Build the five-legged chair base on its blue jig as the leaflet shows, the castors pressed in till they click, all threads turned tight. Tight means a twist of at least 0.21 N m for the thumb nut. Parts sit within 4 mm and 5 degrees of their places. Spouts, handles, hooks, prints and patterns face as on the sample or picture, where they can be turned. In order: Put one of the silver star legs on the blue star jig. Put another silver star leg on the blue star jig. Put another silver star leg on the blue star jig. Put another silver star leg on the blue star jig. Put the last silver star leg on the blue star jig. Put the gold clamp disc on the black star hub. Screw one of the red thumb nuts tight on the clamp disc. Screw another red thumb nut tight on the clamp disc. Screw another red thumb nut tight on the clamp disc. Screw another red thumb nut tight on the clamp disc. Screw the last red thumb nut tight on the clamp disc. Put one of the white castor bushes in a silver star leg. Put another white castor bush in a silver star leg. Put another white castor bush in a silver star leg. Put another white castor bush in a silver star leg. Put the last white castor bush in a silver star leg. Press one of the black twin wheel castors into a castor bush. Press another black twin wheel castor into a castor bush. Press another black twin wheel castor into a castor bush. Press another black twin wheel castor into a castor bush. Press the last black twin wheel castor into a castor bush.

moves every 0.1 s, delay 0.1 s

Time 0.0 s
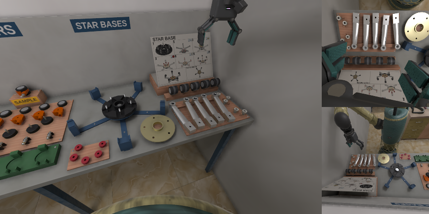C541 R557536391500600500400500496112e629482295 E498542

hold
B499500504
B497500516
B493500531
R497500500 B490500546
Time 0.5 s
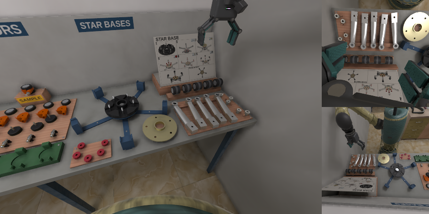C541 R557536391500600500400500496112e629482295 E498542

R496499500 B488499557
B486499565
B485499568
B485499568
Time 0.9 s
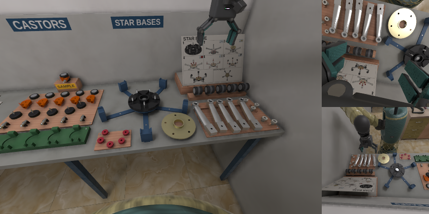C541 R557536392500600500400500496112e630482292 E498542

B486499566
B487499558
B489499547
B493500534
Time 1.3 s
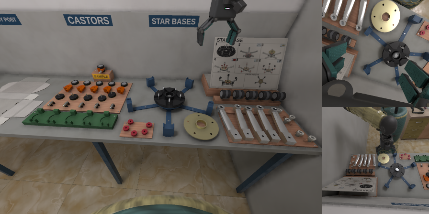C541 R557536392500600500400500496112e630482293 E498542

R501500499 B496500519
R502501500
hold
R501499499
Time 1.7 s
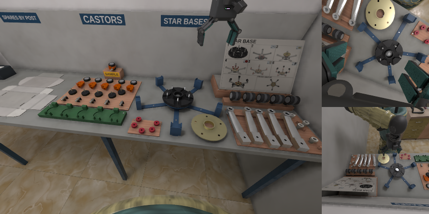C541 R557536391500600500400500496112e628482295 E498542

hold
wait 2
E499500
E483500
E456500
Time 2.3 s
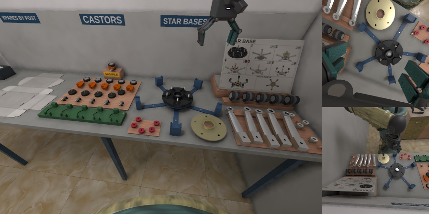C541 R557536392500600500400500496112e628482295 E498542

E430500
E420500
E434500
hold
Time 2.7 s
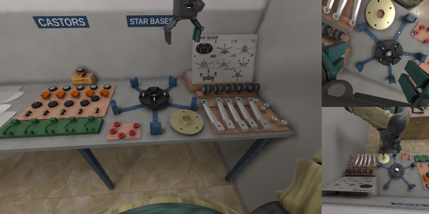C541 R517536400500600500404500472112e609482323 E484542

hold
hold
hold
hold
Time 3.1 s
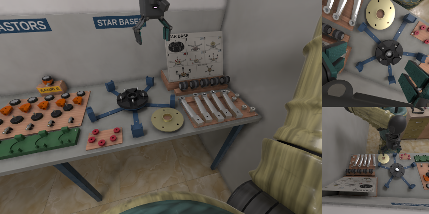C541 R494536400500600500409500459112e596482337 E476542

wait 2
R500498500
R500493500e500493500
R499486499e500485500
R499479499e500480500
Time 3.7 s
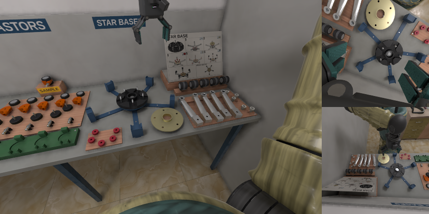C541 R494536400500600500409500459112e596482337 E476542

R499474499e499478499
R500475500e499478499
R500477500e500479499
R500480500e500480500
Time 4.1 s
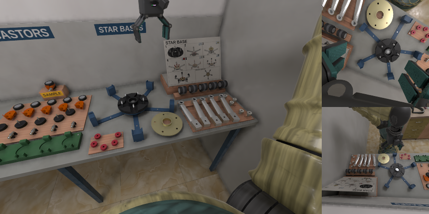C541 R494534400500600500409500459112e595480337 E476542

R500481499e500480500
R500481499e500480500
R499480500e500480500
R499482500e500481501
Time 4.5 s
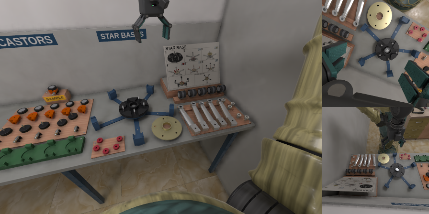C541 R494534400500600500409500459112e595481336 E476542

R500487500e502483502
hold
hold
hold
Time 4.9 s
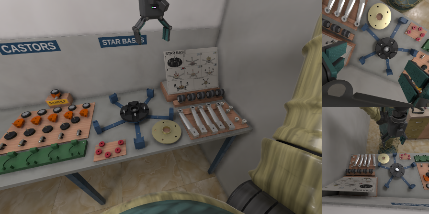C541 R494536400500600500409500459112e596482337 E476542

hold
hold
R499499499
R499502499
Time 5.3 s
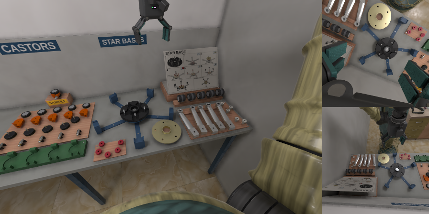C541 R494536400500600500409500459112e596482337 E476542

R499506499499499500500e498499500
R499511498498498499500e495497499
R498516497496497499500e492495499
R498522496495496499500e491494499
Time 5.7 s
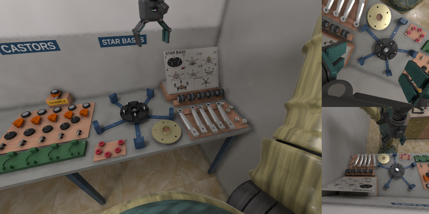C541 R493540400501600498410500457112e594481337 E476542

R499527495495496498500e489494498
R501531494494496498500e487493497
R503535494493495499500e485491497
R506538493492495499500e484490496
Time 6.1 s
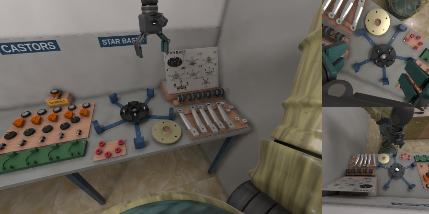C541 R493551398503599490412498453112e590479336 E476542

R509540493492496499500e482490495
R512541492492497500500e481489494
R517541492492498501500e480488493
R521540492493499501500e479488492
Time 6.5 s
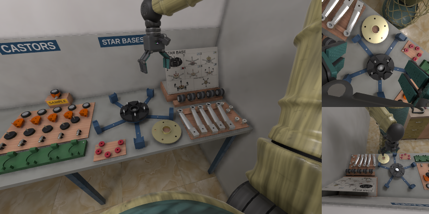C541 R497569395505597478415492447112e582474334 E476542

R525539492494500501500e477488491
R528536493495501501500e476488491
R532533494496503502500e476488490
R536530494498504502500e475488488
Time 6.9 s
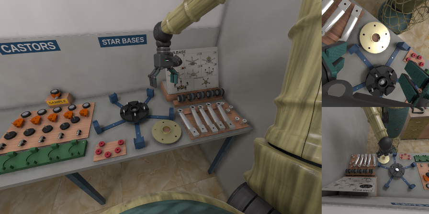C541 R508587391503595468416485449112e572469331 E476542

R540526495500504502500e474488487
R541521496501505502500e474488487
R543516497503506501500e475489487
R545512498505506500500e475490486
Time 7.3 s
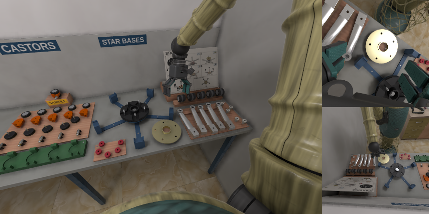C541 R528600389495594466412480456112e559463325 E476542

R547508498506507499500e475490486
R546504498507507499500e476491486
R545500498508506498500e476492486
R544497498508505497500e477493486
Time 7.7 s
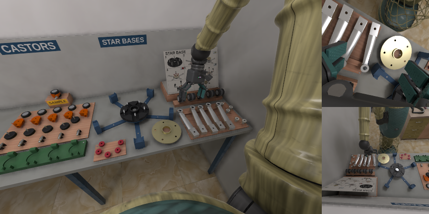C541 R548603389492597476408483464112e550460319 E476542

R542494497508505497500e478494487
R539493497508505496500e480495488
R535492497508505496500e482495489
R531491496507504496500e483496490
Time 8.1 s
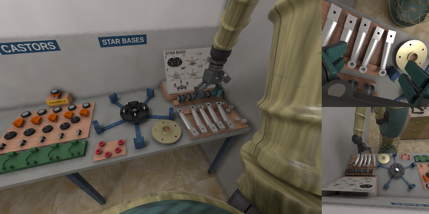C541 R567601387494599489405491470112e543457314 E476542

R527491496506503496500e485497492
R522492497505503497500e488498493
R516493497504502497500e490499495
R512495498503501498500e493499497
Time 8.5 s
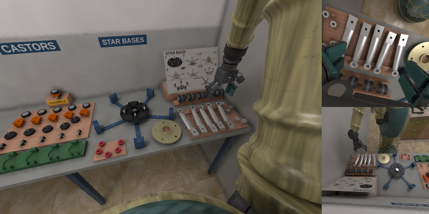C541 R579597386498600498403498475112e538456310 E476542

R506497499501501499500e495500499
R502499499e497501500
R500500500500500499500e498500500
hold
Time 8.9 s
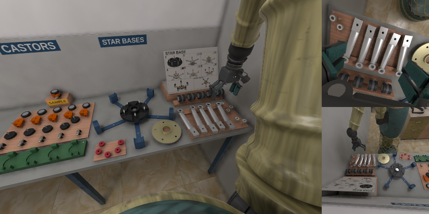C541 R581596385500600500403500476112e537456310 E476542

hold
hold
hold
R506506500500501500500
R514514501500502500500
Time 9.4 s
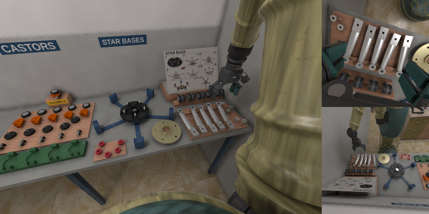C541 R581597385500600500403500476112e537456310 E476542

R523523503500503500500
R529530504500504500460
R533534503500504500460
R533536503500504500460
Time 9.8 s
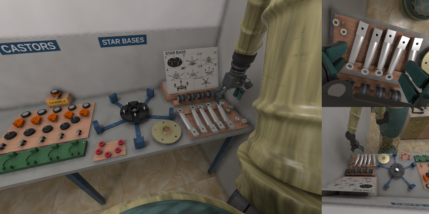C541 R590606387500600500402500480112e546460319 E476542

R531536502500504500500e529519529
R527533503500504500500
R518525502500503499500
R510517500501502499460
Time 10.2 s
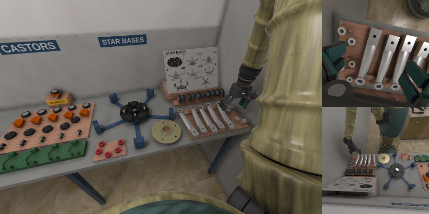C541 R605623388499600499401499487104e561469333 E476542

R504508500501501500460
R500501499500501500475
hold
hold
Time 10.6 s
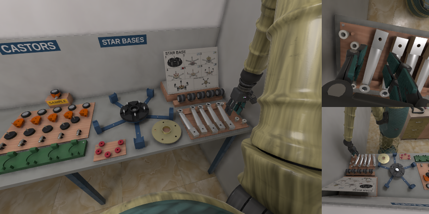C541 R607627388499600499401499488044e563471335 E476542

hold
hold
R500500500
R499502500
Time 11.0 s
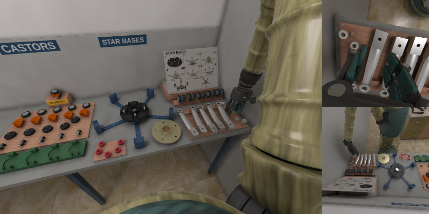C541 R607626388499600499401499488045e563471335 E476542

R499510500
R499520499
R499530500
R499534500
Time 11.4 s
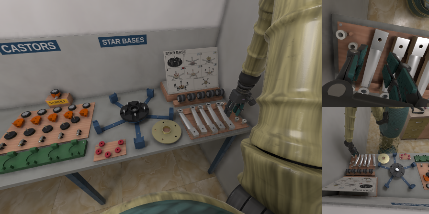C541 R606631388499600499401499488045e565473338 E476542

R499530499
R500521499
R500510499
hold
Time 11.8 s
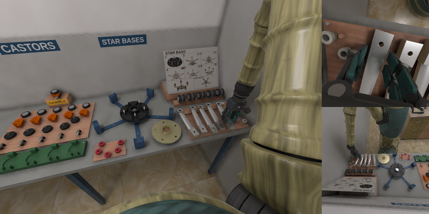C541 R606644388499600499401499489045e571480344 E476542

R499499500
R499499500501500500475
hold
hold
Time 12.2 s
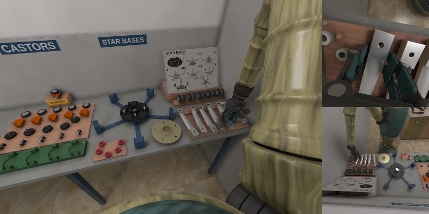C541 R606645388499600500401499488037e572480344 E476542

hold
R500498500
R500490500500499500500
R499479500500498499500e486488491
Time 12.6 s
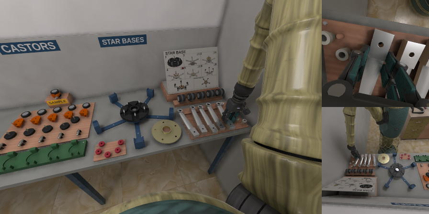C541 R606645388499600500401499488035e572480344 E476542

R494465500500497499500e479481483
R487456501500495500500e476476476
R475459503500494500500e471478476
R463468506500494500500e466483480
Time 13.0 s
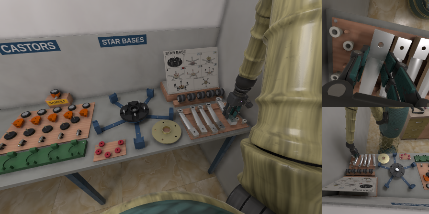C541 R603629389500600500402500482035e560471335 E476542

R454478508500493500500e465488486
R450484509500493500500e467492489
R450490508501494501500e469495492
R450493509501494501500e471498493
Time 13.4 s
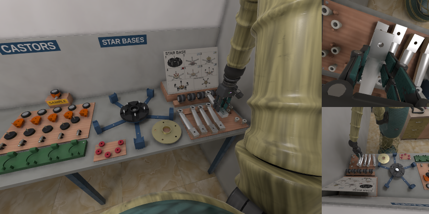C541 R582621392501600499404500472035e544467330 E476542

R448495510501494501500e472499493
R448496509500494501500e472500494
R448495509500494501500
R449495509501494501500
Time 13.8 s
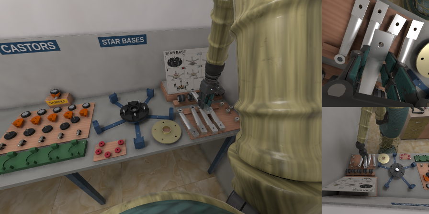C541 R560619396500600499407500463035e530467328 E476542

R449496509501494500500
R449496509501494500500
R448495509501494501500
R448495509500494501500e474505494
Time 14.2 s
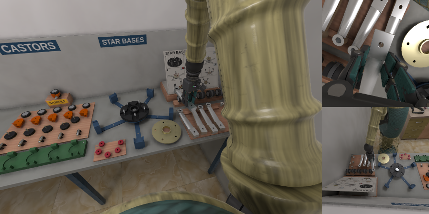C541 R540618400501600499410501456035e520468326 E476542

R450496509500494501500e473506495
R448496509501494501500e475506495
R448495509501494501500e477506494
R450495509500494501500e478508495
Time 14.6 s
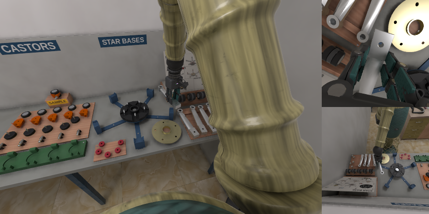C541 R514616404501600499415500447035e504472322 E476542

R450495510501494501500
R448496509501494501500
R448495509501494501500e486507500
R449495509500494501500e493506504
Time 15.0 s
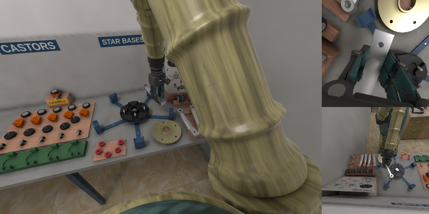C541 R494615408501600499420500440035e496475321 E476542

R450496509500494501500e492508505
R449497509501494501500e496508507
R448496509501494501500e496509509
R450497508501494501500e498510512
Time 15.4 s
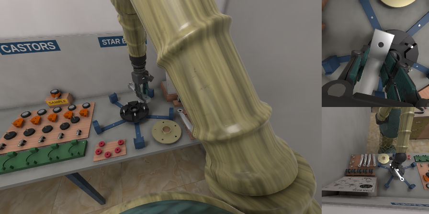C541 R471614412501600499426500432035e492479323 E476542

R452500509501494501500e495512512
R457502508500494501500e490514510
R467505505500495501500e495512511
R480506503501496501500e504507513
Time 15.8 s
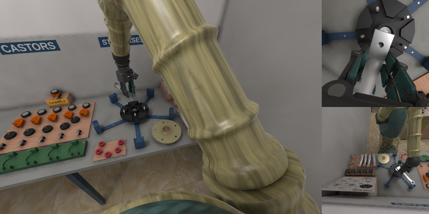C541 R450614416501600499433500426035e488485328 E476542

R492503502e507502509
hold
hold
R500499499
